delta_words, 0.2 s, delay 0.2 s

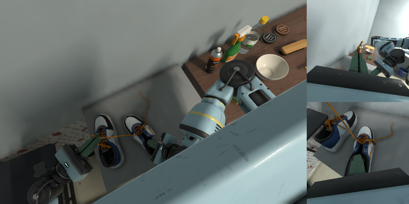R -82 630 42, -63 72 30, 43 0 90, 0. L -239 464 45, 69 -4 72, 72 -1 -69, 3. Base. Camera 744, -11 94 33, 99 11 0

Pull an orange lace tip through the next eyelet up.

R right 0 L left 17 up 30 near 6 open 3 B500500500
